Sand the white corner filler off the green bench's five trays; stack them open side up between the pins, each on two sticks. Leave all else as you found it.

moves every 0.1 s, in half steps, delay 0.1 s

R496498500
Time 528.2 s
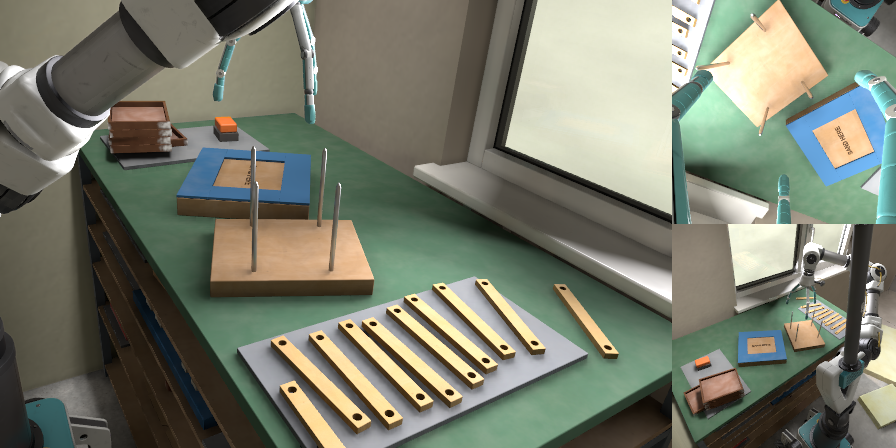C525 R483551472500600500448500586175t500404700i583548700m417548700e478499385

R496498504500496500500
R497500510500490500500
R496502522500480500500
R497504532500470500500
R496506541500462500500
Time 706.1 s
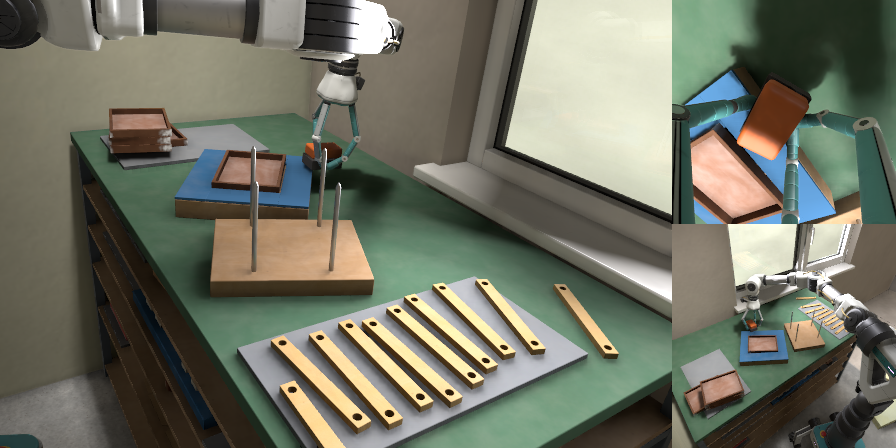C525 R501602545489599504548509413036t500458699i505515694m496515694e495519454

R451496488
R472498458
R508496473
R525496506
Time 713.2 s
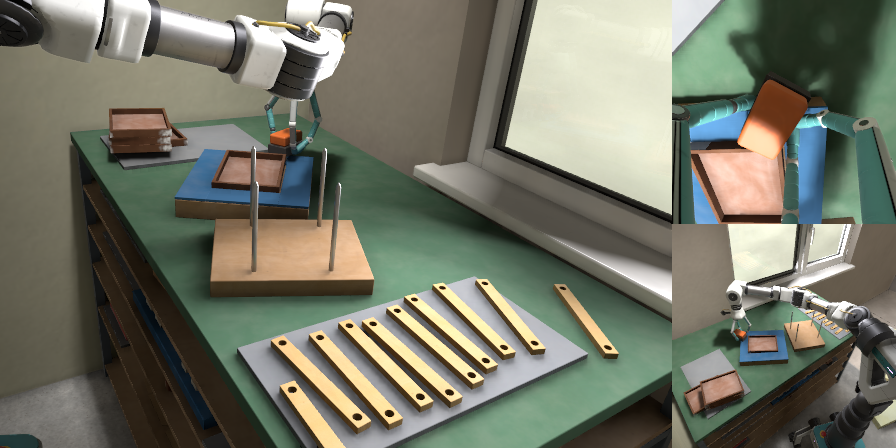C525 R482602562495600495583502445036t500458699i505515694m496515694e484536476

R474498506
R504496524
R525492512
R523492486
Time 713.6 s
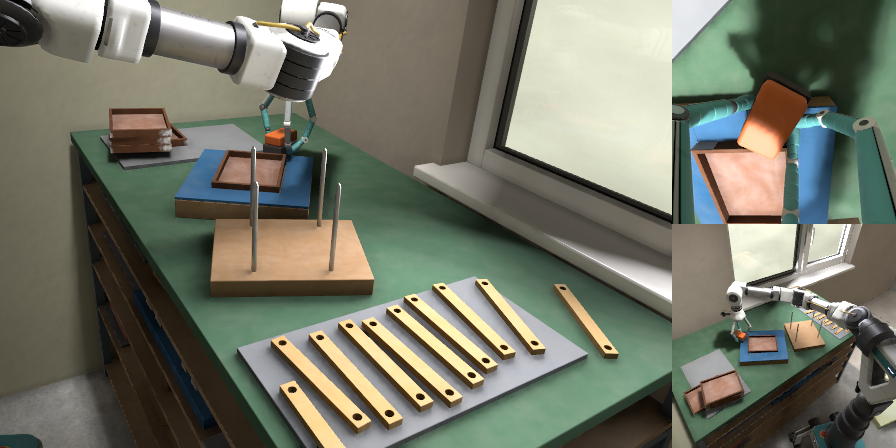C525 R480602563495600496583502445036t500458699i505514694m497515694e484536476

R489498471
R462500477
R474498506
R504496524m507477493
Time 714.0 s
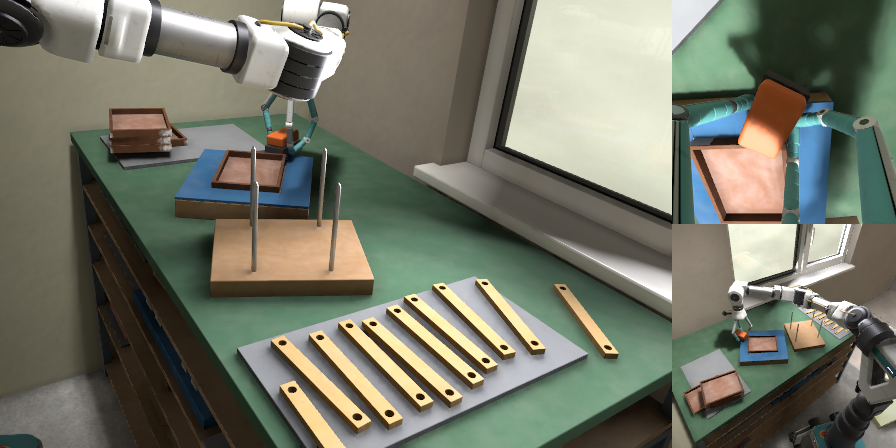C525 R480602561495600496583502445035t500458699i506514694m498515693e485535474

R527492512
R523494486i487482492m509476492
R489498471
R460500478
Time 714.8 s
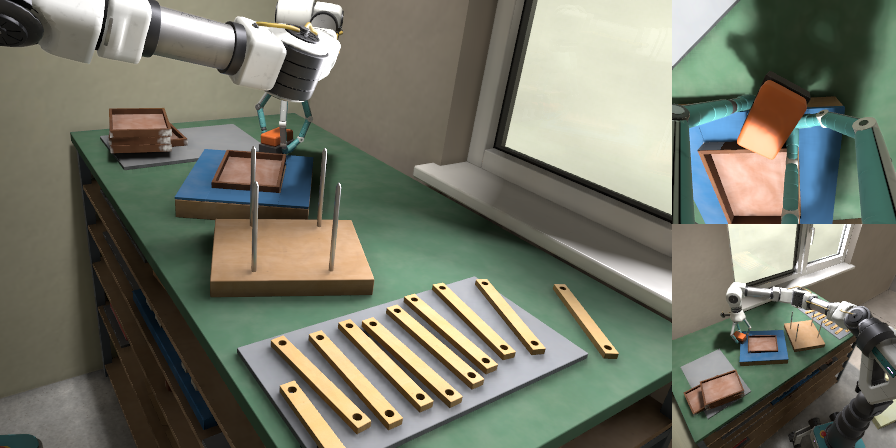C525 R477602564495600496583502445035t500458699i504514694m496515694e484536476

R430496498502478498500
R425494491504478500500
R443496491502484500500
hold
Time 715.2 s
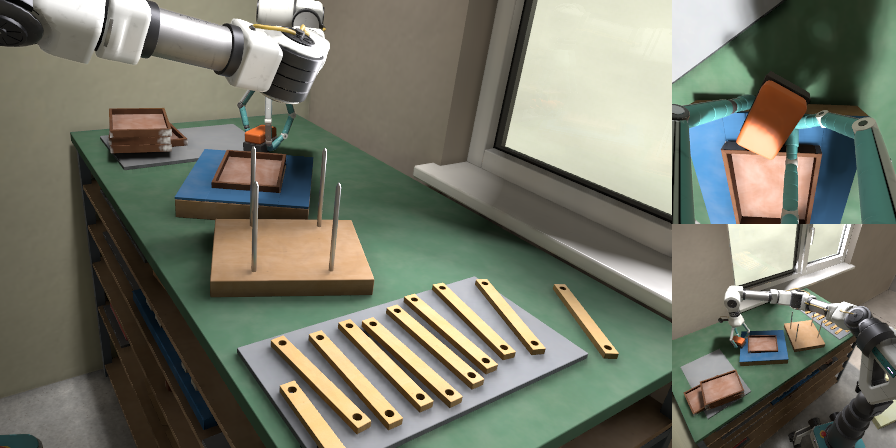C525 R467602564497600496589501454035t500458699i504514694m495514694e482538478

hold
hold
hold
R534496499496508504500
R571494504490516505500
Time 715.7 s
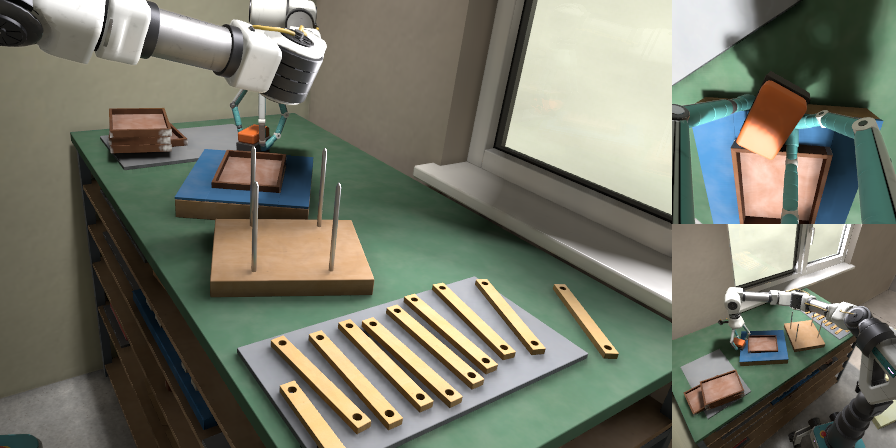C525 R464602564497600496590501456035t500458699i504514694m495514694e482538478

R601494505487522507500
R603494503486524505500
R577494483490518505500
R543494466
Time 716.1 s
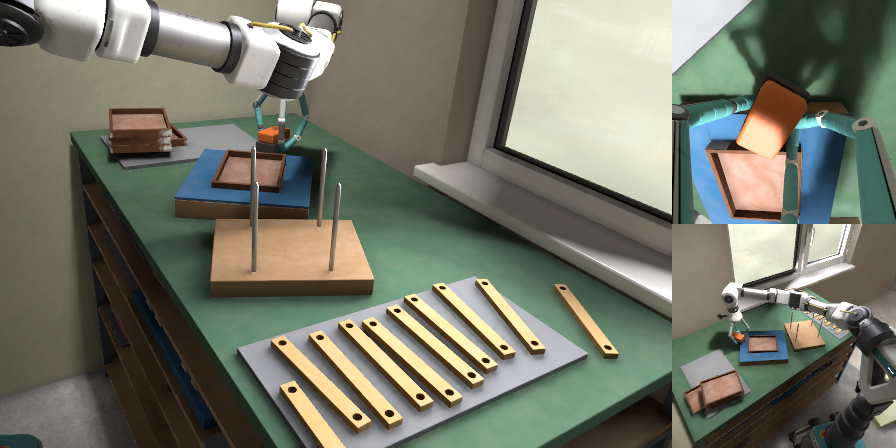C525 R477602565492599491585502447035t500458699i504514694m495514694e480537482

R495498462e516508472
R464504475
R474502504500500498500
R504494522m505476494
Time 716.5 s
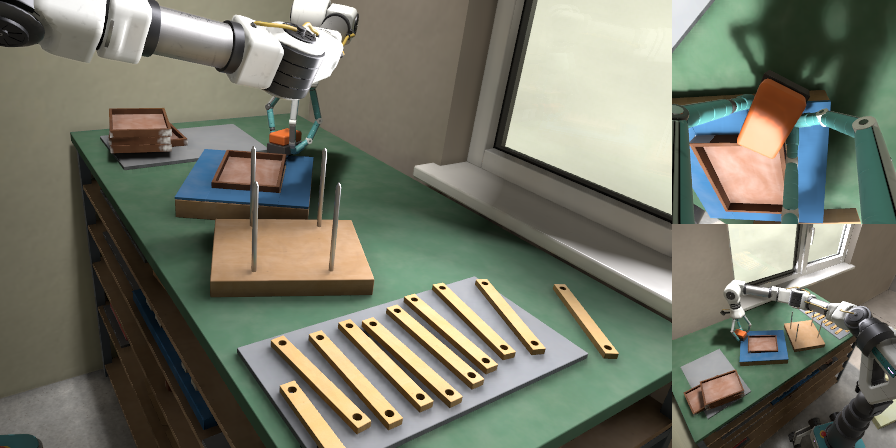C525 R481602561491599490582502443035t500457699i506513694m498514693e482537479

R525488510
R521490486m508475492
R487500471
R462504477
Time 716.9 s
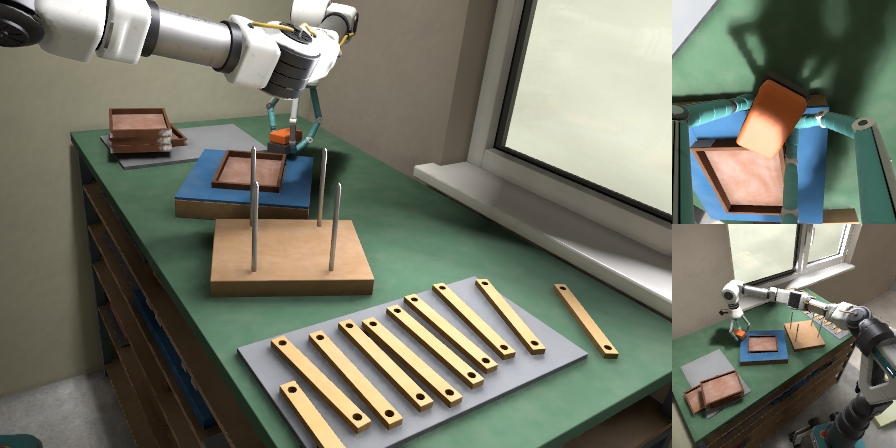C525 R483602562491599489582501443035t500457699i504514694m496514694e481537480

R476500504
R506494520i485484492m505476494
R525488510
R523492490i488483492m509475492
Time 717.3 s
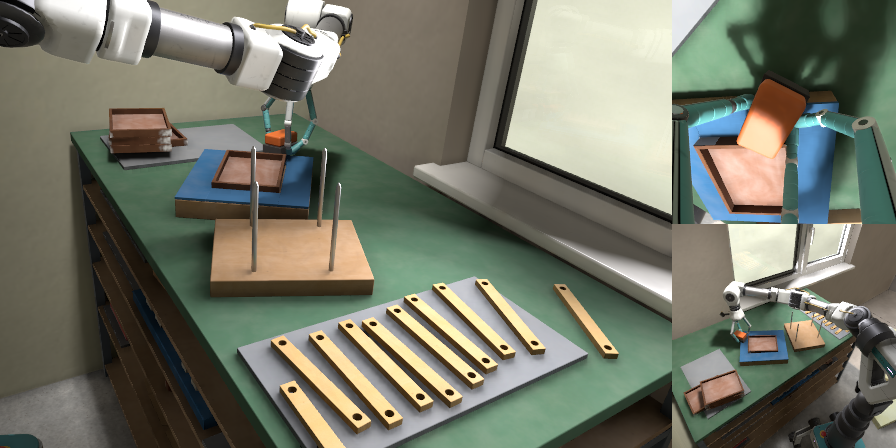C525 R480602562491599489582501443035t500457699i504513694m496514694e481537480

R496500474
R470504479
R460502506
R460498528500498500500i486484492m505476493
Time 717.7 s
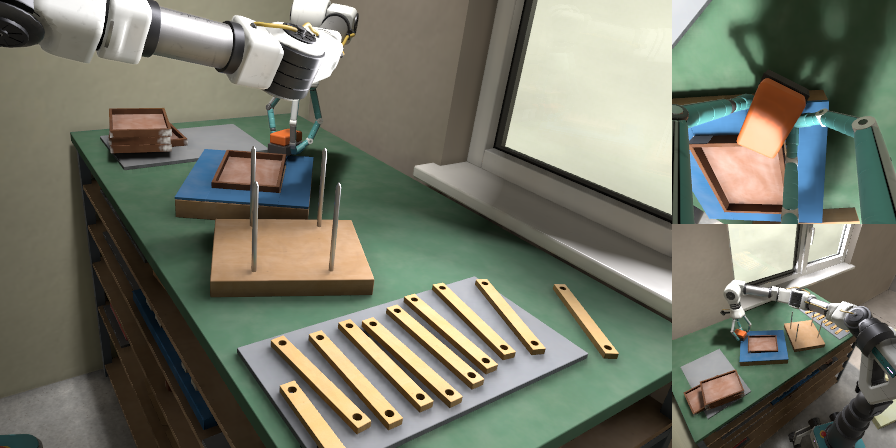C525 R482602561491599490582501443035t500456699i506513694m498513693e482537478

R450492527504492498500
R439494514510484495500m508475492
R425494497514478495500
R425494489514476495500i489483493m510474492
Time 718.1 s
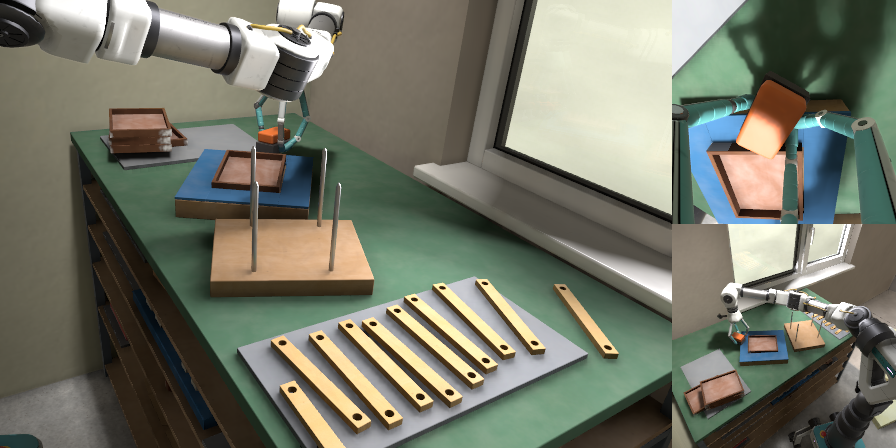C525 R474602565493599490584501446035t500457699i504514694m495514694e480538481

R443494489510482497500
R467496493506490497500
hold
hold
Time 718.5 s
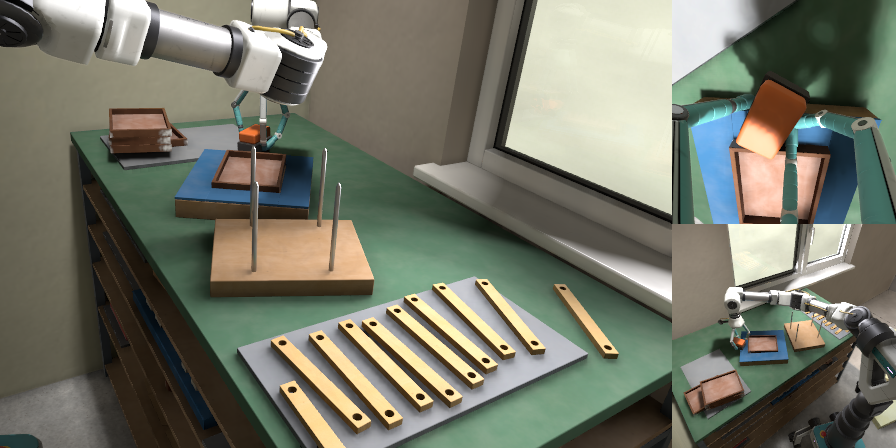C525 R465602564497600496590501456035t500457699i504514694m495514694e482539478

R498496498500500502500
hold
hold
R498496500500494500500
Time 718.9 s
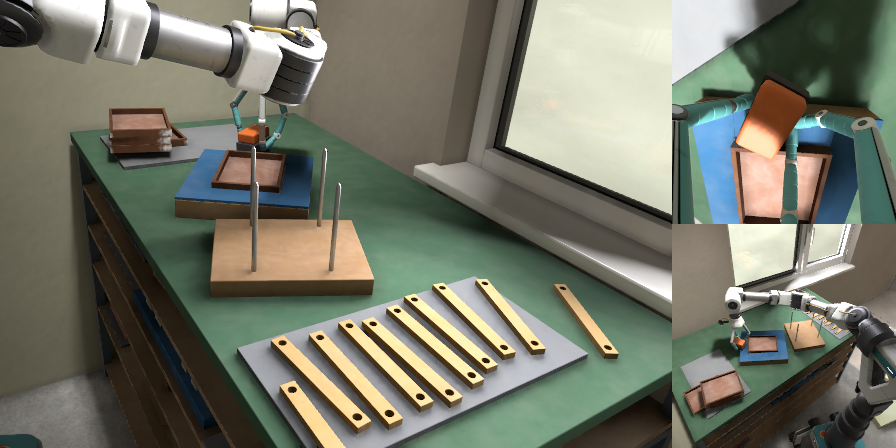C525 R464602564496600496590502456035t500457699i504514694m495514694e482539478

R496496504500486500500
R493496509500474500500
R491496513500466502500
R489496515500458502500
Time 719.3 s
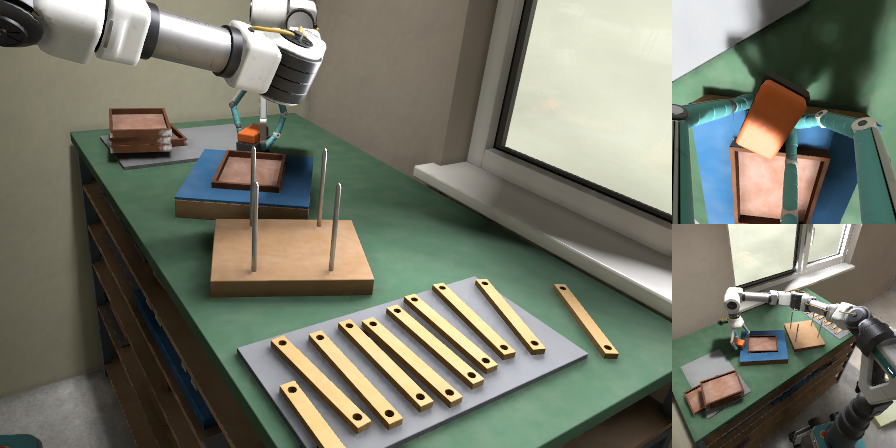C525 R464602565496600496593502462035t500457699i504514694m495514694e481539479

R487496517500454502500
R487498517500452502500
R487496517500452502500
R487496517500452502500
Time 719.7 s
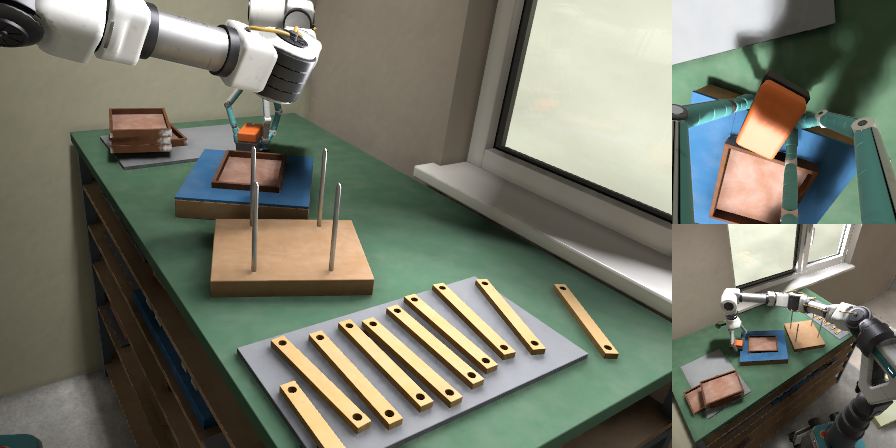C525 R462602568496600495599503486035t500457699i504514694m495514694e479539483

R485496517500452502500
R486496519502452502500i490482493m509474492
R487496517502452502500
R487496517500454502500
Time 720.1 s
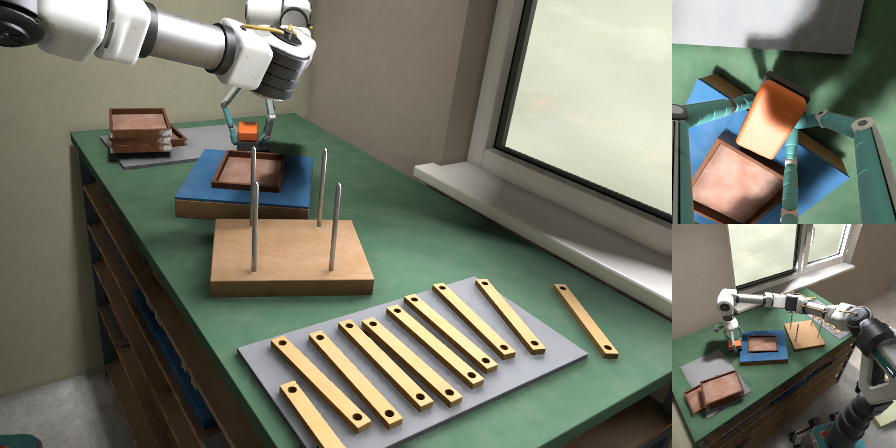C525 R461602571496600494599505514035t500457699i504513694m495514694e476539487

R489496515500458502500
R491496513500466502500
R493496507500476502500
R494496503500486502500
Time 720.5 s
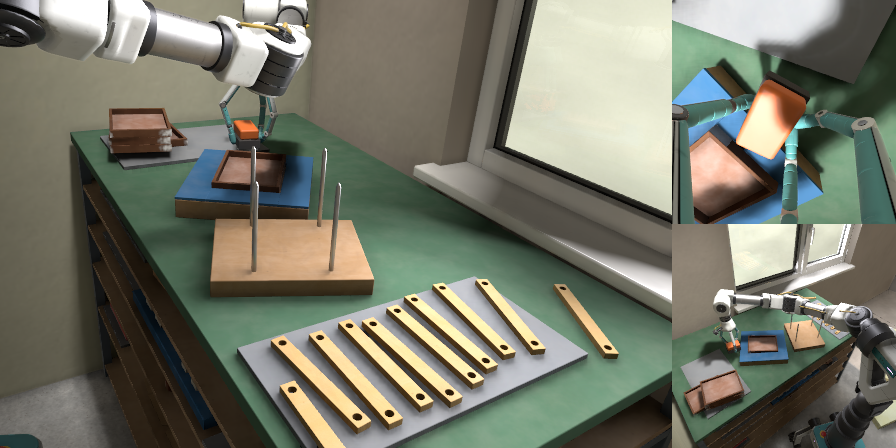C525 R459602574497600493592506538035t500457699i504513694m495514694e473539490

hold
R498496498
hold
hold
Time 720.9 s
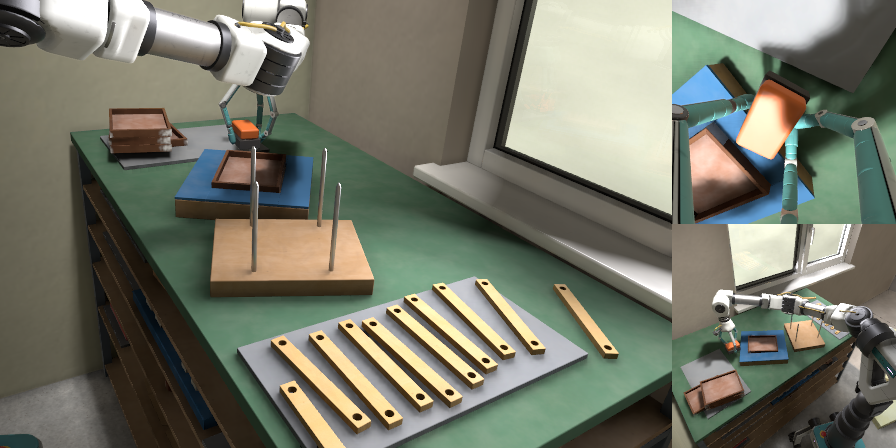C525 R459602575496600493590507543035t500457699i504513694m495514694e473539491

R476496484490490495500
R457494468481480490500
R449494444481480490500
R469494428
R527498443
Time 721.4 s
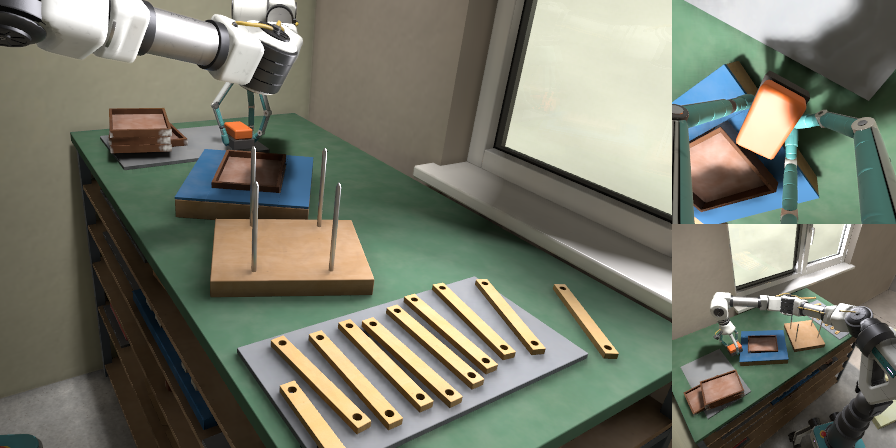C525 R454602570501599485586507550035t500457699i504513694m495514694e471539493

R572504473
R540502517
R481498536
R443490513
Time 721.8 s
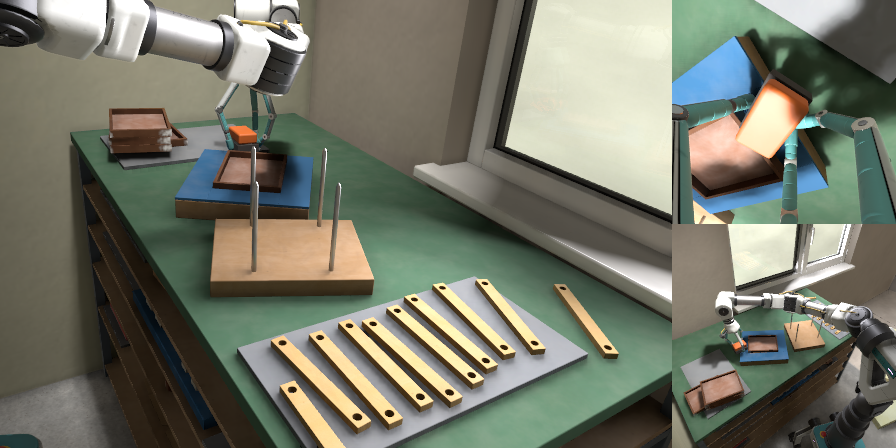C525 R460603565502599483586507551035t500457699i504514694m495513694e475538489

R455490474
R519496460
R564502476i491481494
R536502517
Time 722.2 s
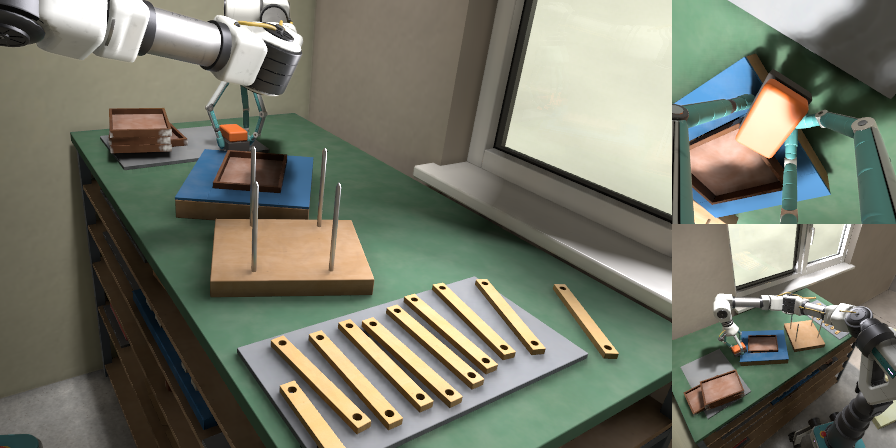C525 R454602564503599483586506551035t500457699i504514694m495513694e474538489

R479498536
R445490513
R456490476
R519496460
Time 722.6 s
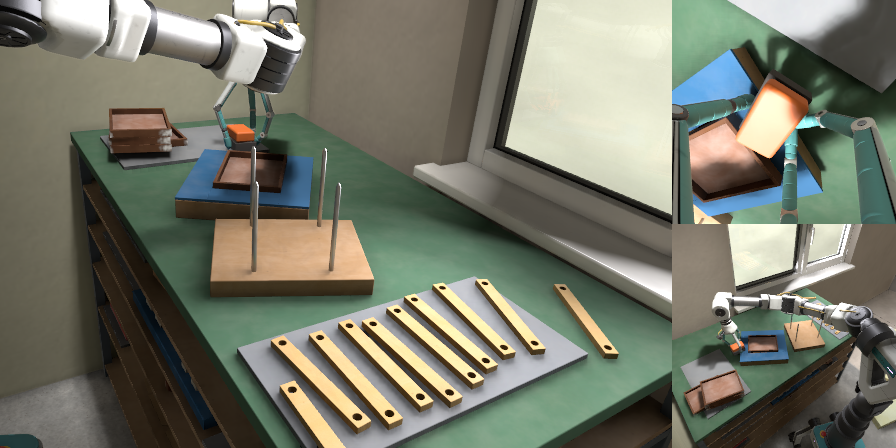C525 R455602568502599483586507551035t500457699i504513694m495513694e472538492

R562502476
R534500517
R479498536
R445490513
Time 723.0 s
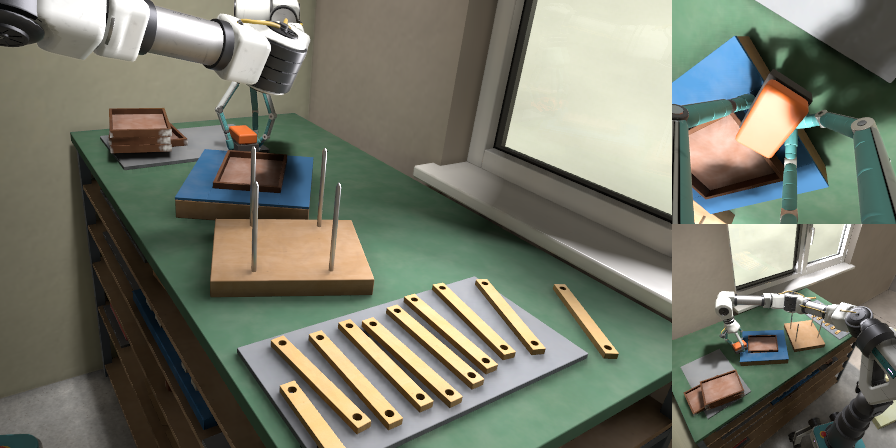C525 R460603565502599483586507551035t500457699i504513694m495513694e475537489

R458492476
R519496460
R562502476
R534500517
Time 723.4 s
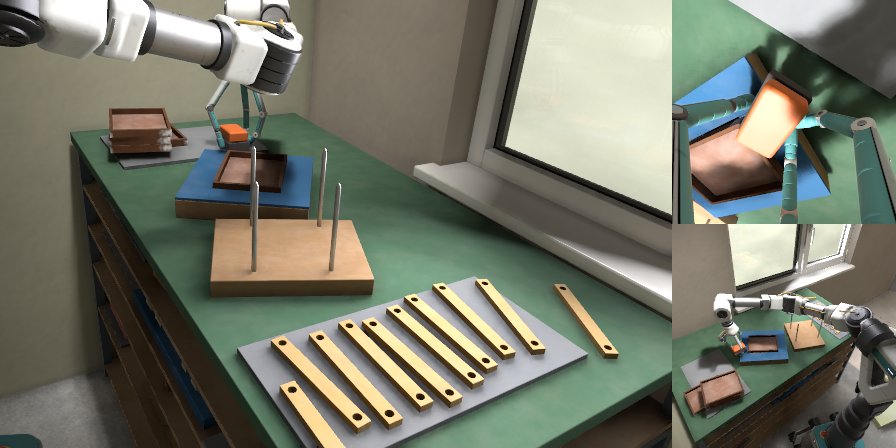C525 R454602564502599483586506551035t500457699i504514694m495513694e474538489

R479498536i492480493
R445490513
R458492476
R517496460
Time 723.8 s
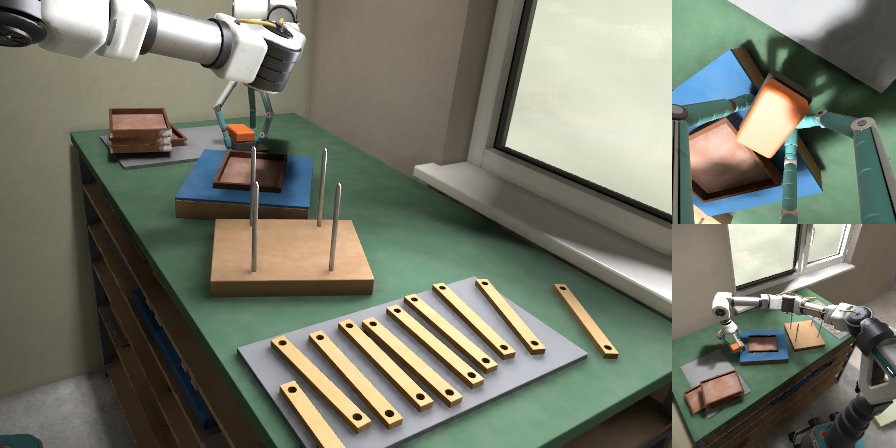C525 R455602568502599483586507551035t500457699i504513694m495513694e472538492

R562502476
R534500517
R479498536
R445490513
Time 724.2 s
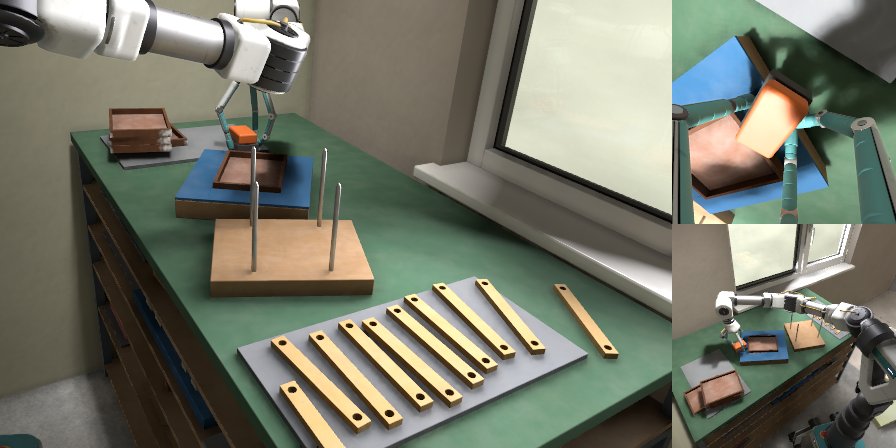C525 R460603565502599483586507551035t500457699i504513694m495513694e475537489

R458492476
R519496460m510476492
R564502476
R534500517
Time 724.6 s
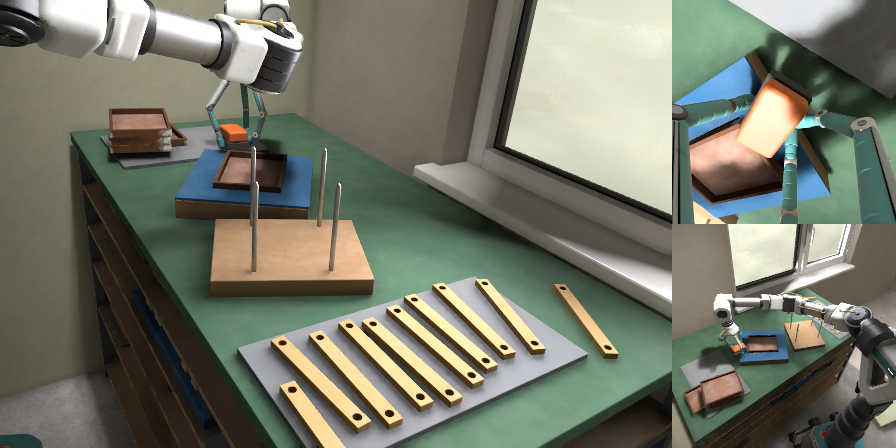C525 R454602564503599483586506551035t500457699i504513694m495513694e474538489

R477498536
R443490513
R458492476
R519496460
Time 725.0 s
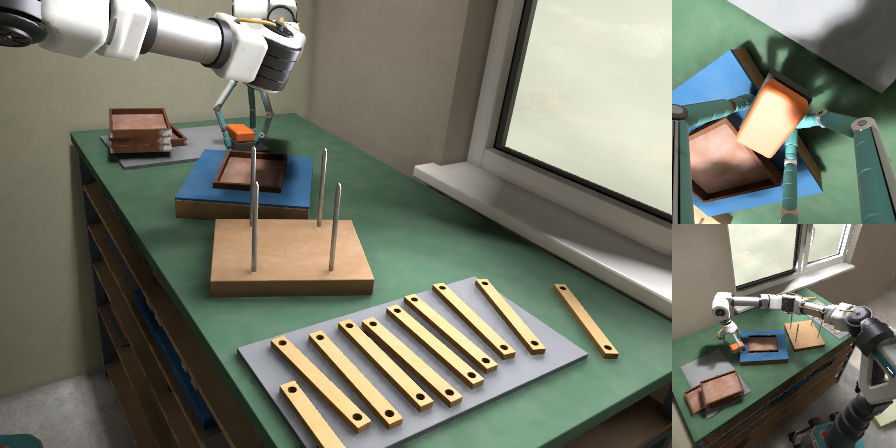C525 R455602568502599483586507551035t500457699i504513694m495513694e472537492

R564502476
R534500517
R477498536
R443490513i493479493
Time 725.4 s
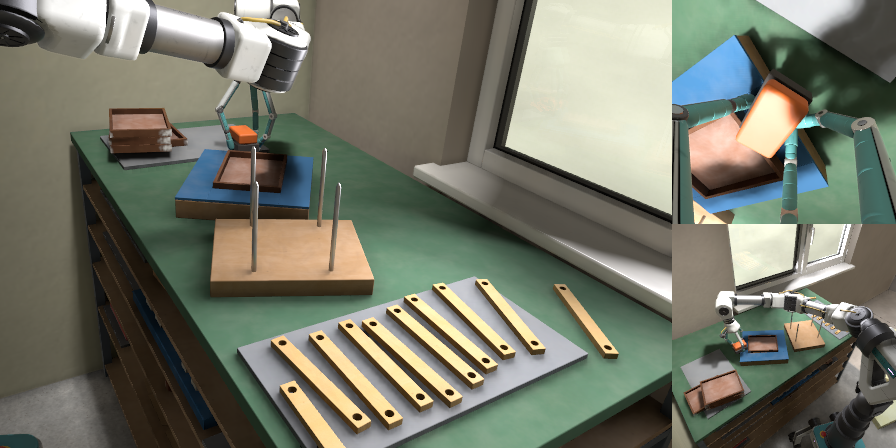C525 R460603565502599483586507551035t500457699i504513694m495513694e475537489

R458490476
R519496460
R564502476
R534502517
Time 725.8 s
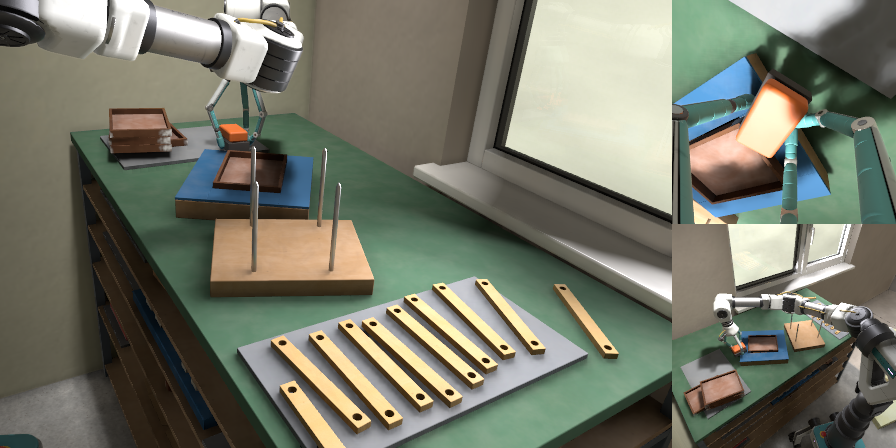C525 R454602564503599483586506551035t500457699i504513694m496513694e474537489

R479498536
R443490513
R458490476
R519498460
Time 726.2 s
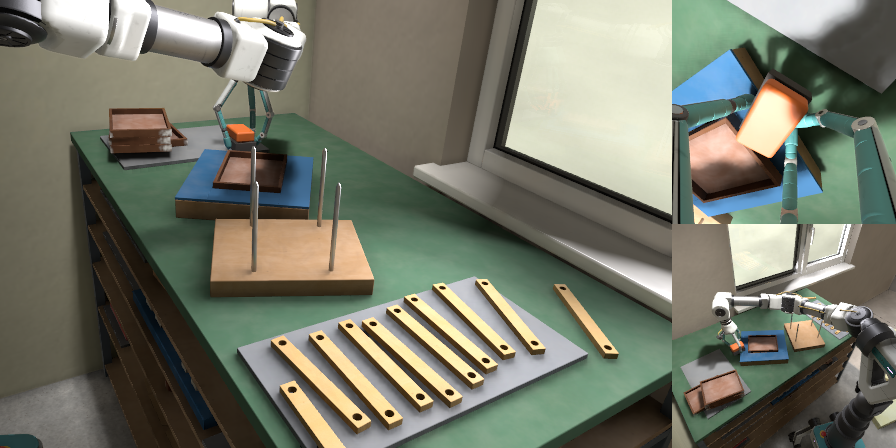C525 R455602568502599483586507551035t500457699i505513694m496513694e472537492

R566502476
R548500516
R503496534e467506535
R469490513
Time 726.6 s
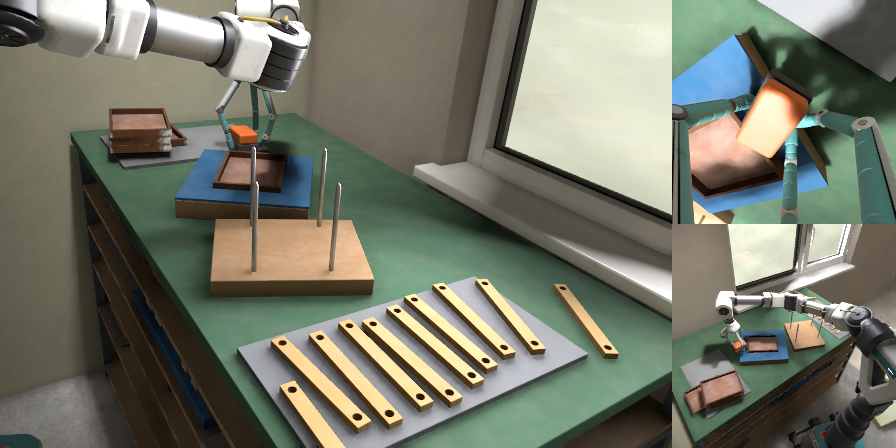C525 R460603565502599483586507551035t500457699i505513694m496513694e475536488

R472490478
R517498462
R554502477
R529502513
